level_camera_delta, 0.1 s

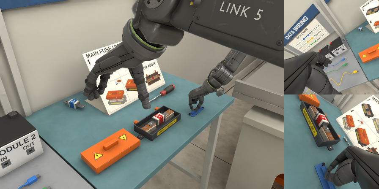R 238 619 903, 0 100 0, -98 0 21, 0, tips 13 30 104, 13 48 105, 5 37 54, -8 35 48, -18 35 43. L -39 223 362, 0 100 0, 89 0 -46, 81, tips 13 10 103, 18 -89 104, 3 -90 105, -11 -90 102, -24 -88 86. Base. Camera 648, 0 51 86, 100 1 0

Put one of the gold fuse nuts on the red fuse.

R483466495500508500500t501511496i502488496m500500500r500500500l500500499 L500500500500500500500
